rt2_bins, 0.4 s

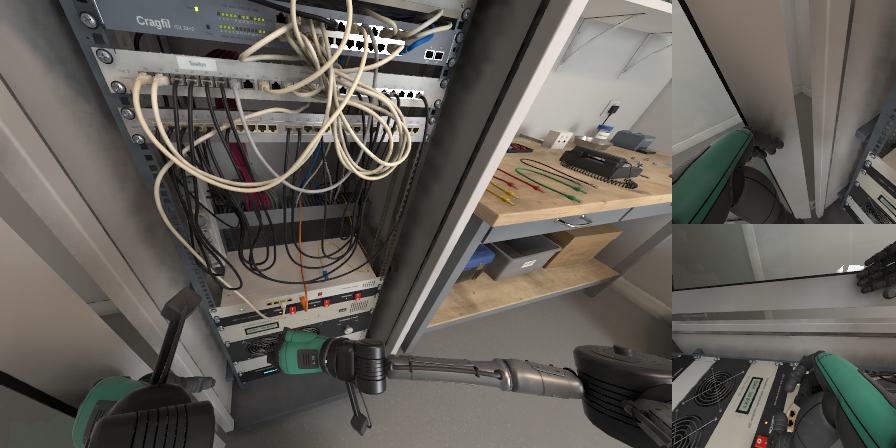R 472 -45 628, 72 5 -70, 0 100 7, 14, tips 17 27 107, 17 68 108, 6 43 74, -10 40 66, -22 39 59. L 394 145 768, 41 -12 -90, -22 -97 3, 96, tips 15 12 123, 21 -106 124, 4 -106 125, -13 -107 122, -28 -104 102. Camera 219 -27 1169, 75 -28 -60, -28 -96 9

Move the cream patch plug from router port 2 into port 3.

1 128 128 128 128 128 128 217 128 128 128 128 128 128 128 128 128 128 128 128 128 128 128 128 128 128 128 128 128 0 128 128 128 128 128 128 128 128 128 128 128 128 128 128 128
